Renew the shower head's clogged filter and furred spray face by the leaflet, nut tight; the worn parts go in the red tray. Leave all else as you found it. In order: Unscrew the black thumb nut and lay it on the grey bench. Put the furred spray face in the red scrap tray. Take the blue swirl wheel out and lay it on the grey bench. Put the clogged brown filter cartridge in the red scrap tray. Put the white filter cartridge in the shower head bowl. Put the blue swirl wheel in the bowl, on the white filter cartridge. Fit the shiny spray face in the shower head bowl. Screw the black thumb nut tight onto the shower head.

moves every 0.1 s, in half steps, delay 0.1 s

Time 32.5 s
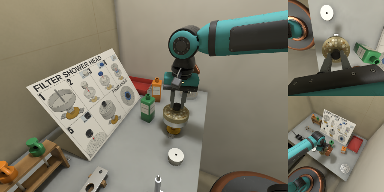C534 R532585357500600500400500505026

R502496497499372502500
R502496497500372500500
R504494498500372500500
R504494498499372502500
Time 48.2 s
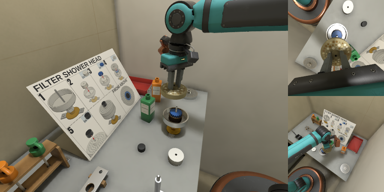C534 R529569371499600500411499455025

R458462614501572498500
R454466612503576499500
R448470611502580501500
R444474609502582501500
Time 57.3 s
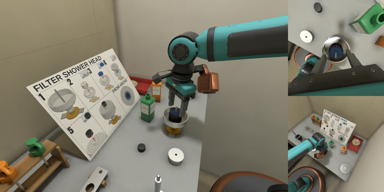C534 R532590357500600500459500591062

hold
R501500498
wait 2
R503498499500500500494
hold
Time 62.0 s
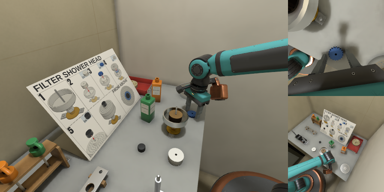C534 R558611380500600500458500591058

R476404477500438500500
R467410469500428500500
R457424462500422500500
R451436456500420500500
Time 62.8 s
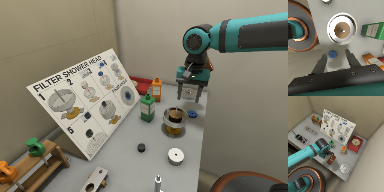C534 R544584368500600500403500526058

R443494447500448500500
R462520462499468502500
R481550480499486502500
R495570493
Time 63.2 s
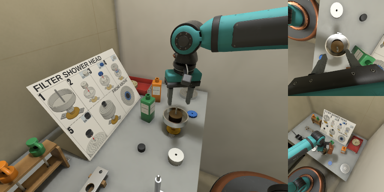C534 R533582358500600501401500489058

R501566498
R503550499
R503524499
R501508498
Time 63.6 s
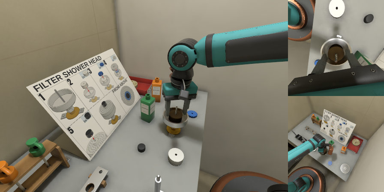C534 R532594357500600500401500487058

hold
hold
R500498500500500500494
hold
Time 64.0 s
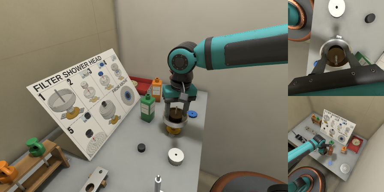C534 R532596357500600500401500487058

hold
R503498499500500500494
hold
hold
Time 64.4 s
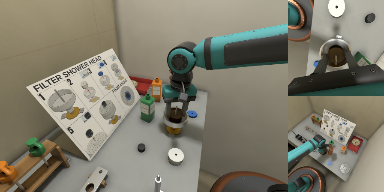C534 R532596357500600500401500487051

hold
R501498498500500500494
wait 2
R503480499
R503460499
R503444499
R501442498
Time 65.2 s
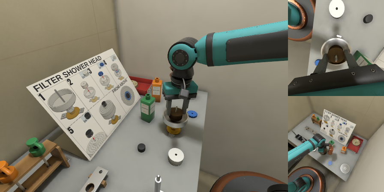C534 R532591357500600500401500487051

R500440500
R500440500
R503440499
R501442503
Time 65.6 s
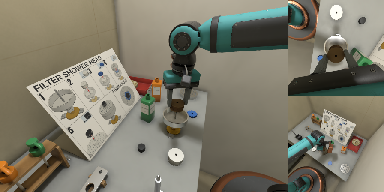C534 R532580357500600500401500487051

R492446526500494500500
R480454551500486500500
R468464581500476500500
R461468600500470500500
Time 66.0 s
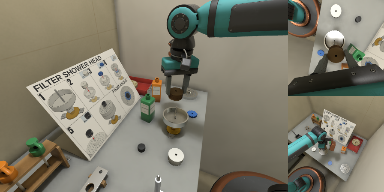C534 R529571363500600500402500482051

R456474613500464500500
R457478616500458500500
R457484616502454501500
R457488616502452501500
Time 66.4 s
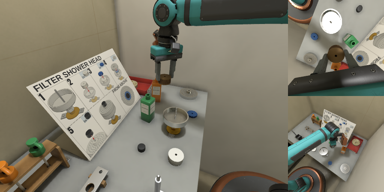C534 R521566384500600499409500458051

R455496615502450501500
R452504616502450501500
R455512615502450501500
R456518613500448500500
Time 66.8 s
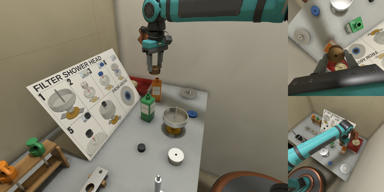C534 R512566406500600500428500431051

R458530610500448500500
R458544605500450500500
R462560598502454501500
R465576586502458501500
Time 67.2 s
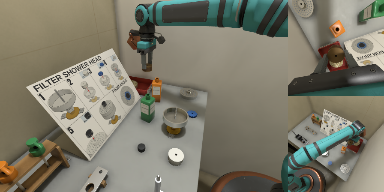C534 R503573427500600499455499411051

R473592567502462501500
R479600548502466501500
R490590526502474501500
R496570511500482500500
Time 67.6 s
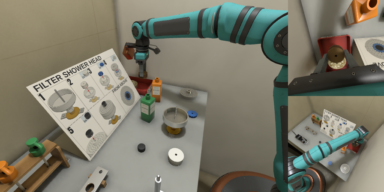C534 R498591440500600500478500402051

R499540502
hold
hold
hold
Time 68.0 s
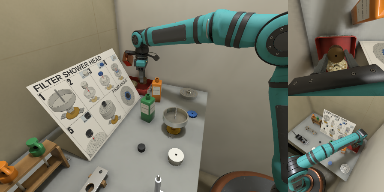C534 R498599441500600500483500401051

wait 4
R500496496
hold
hold
hold
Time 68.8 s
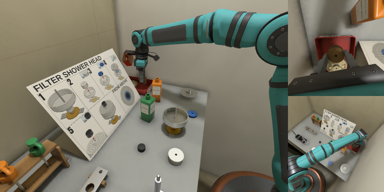C534 R498599441500600500483500401051

R502512497
R503530495
R502546497
R502550497
R502542497
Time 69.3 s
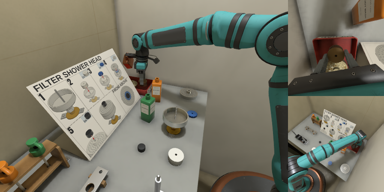C534 R498604441500600500483500401051

R502528497
R501512498
hold
hold
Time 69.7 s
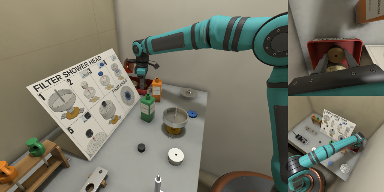C534 R498610440500600500483500401051

R499500497501500503510
R499500497501500503509
hold
R501496498500500500500
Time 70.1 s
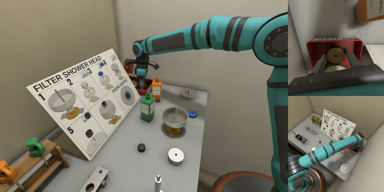C534 R498611440499600500483500401060

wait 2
R501474498
R502448497
R504414493
R506394485
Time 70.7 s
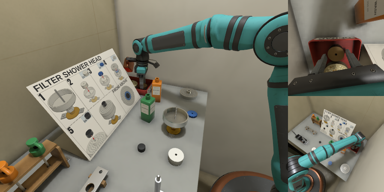C534 R498607441500600500483500401060

R511382472
R516384456
R523392435
R529406417
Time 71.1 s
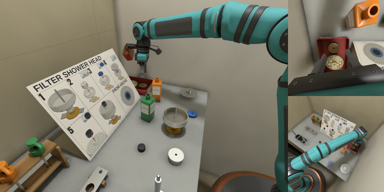C534 R500586436499600500483500401060

R536426401
R539444388
R539464380
R538478377
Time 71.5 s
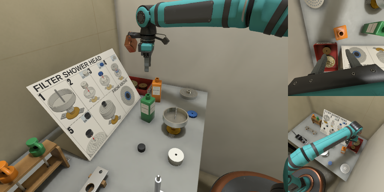C534 R506572419499600500483500401060

R538492374
R536500373
R535510375
R534516377
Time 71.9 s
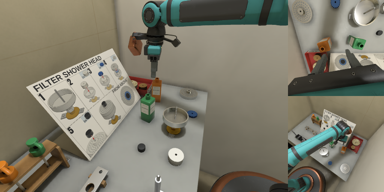C534 R513570396500600500483500401060

R531524377
R529528376
R528534378
R528538378
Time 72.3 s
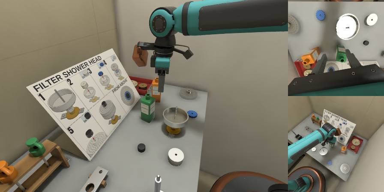C534 R519574372500600500483500401060

R526544379
R522548381
R520552385
R521558387
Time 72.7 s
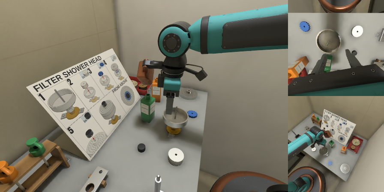C534 R524583350500600500483500401060

R519564391
R516570401
R510566423
R506556450
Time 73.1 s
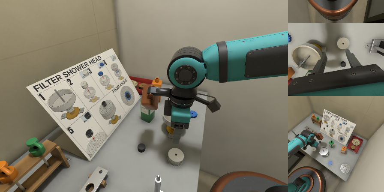C534 R527595329500600501483501401060

R502534476
hold
R501500498
hold
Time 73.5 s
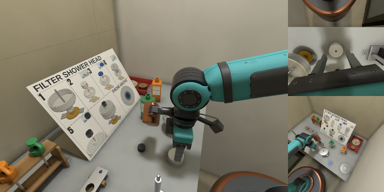C534 R528603323500600500483500401060

hold
hold
hold
R502500501
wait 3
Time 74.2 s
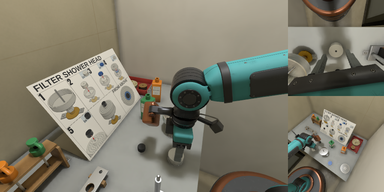C534 R528603323500600500483500401060

R503518499
R503536499
R502544501
R500534500
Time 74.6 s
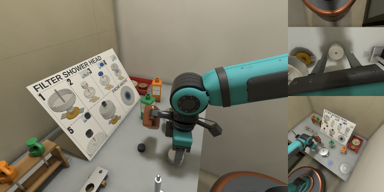C534 R528607323500600500483500401060

R501520498
hold
hold
hold
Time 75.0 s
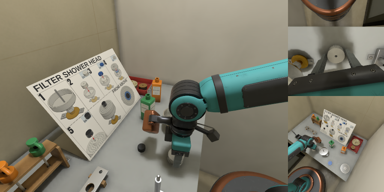C534 R528611323500600500483500401060

R502498501500500500494
hold
R502498501500500500494
hold
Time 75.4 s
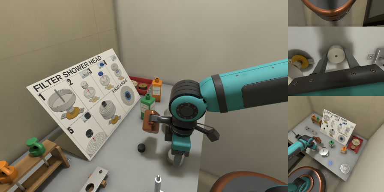C534 R528611323500600500483500401050

R501496498500500500494
hold
hold
hold
R502490501
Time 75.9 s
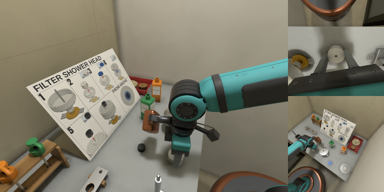C534 R528611323500600500483500401050

R502474504500502500500
R504442514500512500500
R505414528500526500500
R507398548500542500500
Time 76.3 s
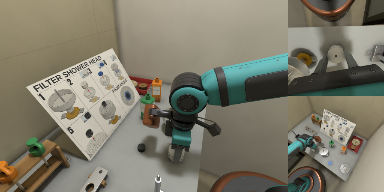C534 R528605324500600500479500402050

R510398568500552500500
R512404583501558498500
R513414593501560498500
R514426600503556499500
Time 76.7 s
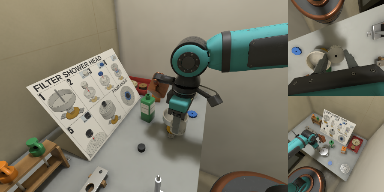C534 R530586337500600499447499415050

R513442602503550499500
R512472583503536499500
R509500556501522498500
R506512526500510500500
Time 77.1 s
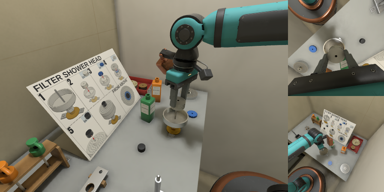C534 R532577355500600500425499434050

hold
R502500501
hold
hold
R501502498
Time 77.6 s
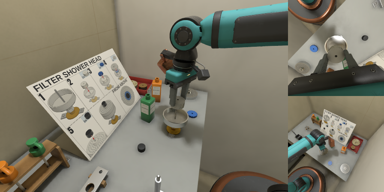C534 R532579357500600499423499437050

R501506498
R501510498
R503510499
R503506499
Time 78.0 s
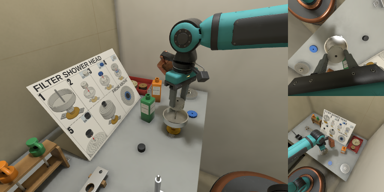C534 R532580357500600499423499437050

hold
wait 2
R500518500
R500540500
R501556498
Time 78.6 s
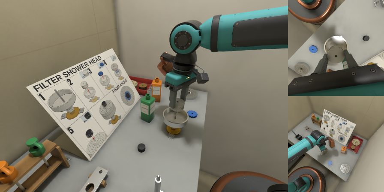C534 R532582357500600500423499437050

R501558498
R503552499
R503542499
R503524499
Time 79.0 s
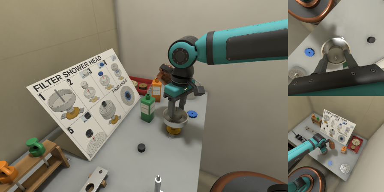C534 R532593357500600499423499437050

hold
hold
R501500498500500500510
hold
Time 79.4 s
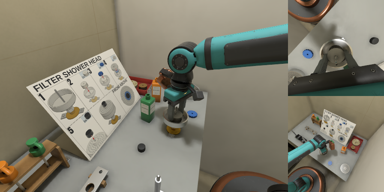C534 R532596357500600499423499437050

hold
hold
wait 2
R500474500
R502452501
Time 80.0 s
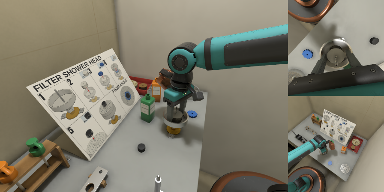C534 R532596357500600499423499437060

R503430499
R504426500500500500503
R515434511
R531450527
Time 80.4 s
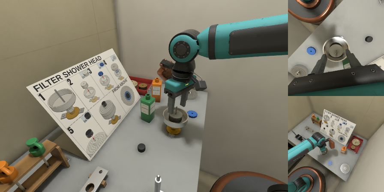C534 R532585357500600499423499437063

R553478544
R568502558
R576526564
R573544565
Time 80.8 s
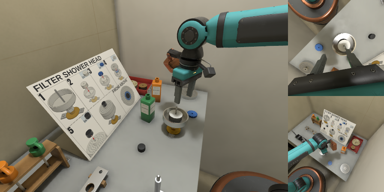C534 R540580364499600499423499437063

R567560559
R561572551
R548584541503500499500
R536590530
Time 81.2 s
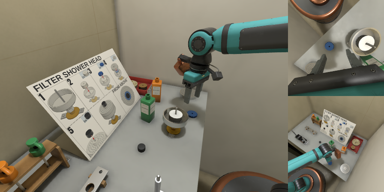C534 R553590376499600499423499437063

R522578517
R512558507
R506530501
R503512499
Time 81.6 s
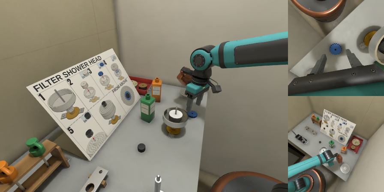C534 R558605380500600499423499437063

hold
hold
R501514498
R502530497
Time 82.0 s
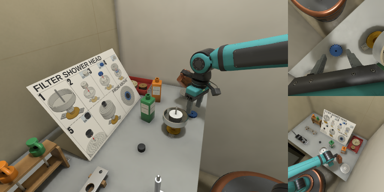C534 R558607380500600500423500437063

R504538498
R504532498
R501518498
hold
